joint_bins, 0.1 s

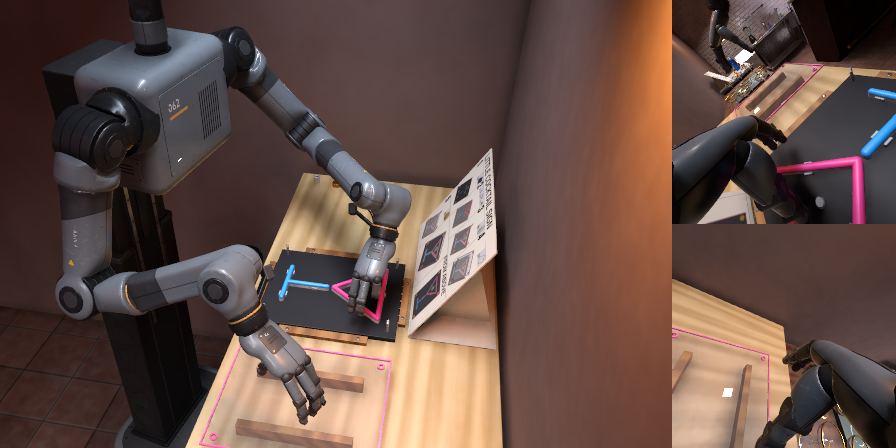R joints -8 18 -1 126 6 -83 23, 481 -335 170, 0 1 -100, 97 -26 0, 96, tips 17 -13 122, 29 106 123, 6 107 125, -18 107 121. L joints 23 31 -40 99 65 -69 -47, 485 48 56, -1 0 -100, -2 100 0, 90, tips 17 6 124, 28 -100 125, 6 -101 124, -13 -40 67. Torso joints 815. Base. Camera 798 -937 1006, -29 75 -59, 93 37 1

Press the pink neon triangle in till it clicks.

128 128 128 128 128 128 128 255 128 128 128 128 128 128 128 128 128 128 128 128 122 129 129 134 117 133 142 249 128 128 128 128 128 128 128 128 128 128 128 128 128 128 128 128
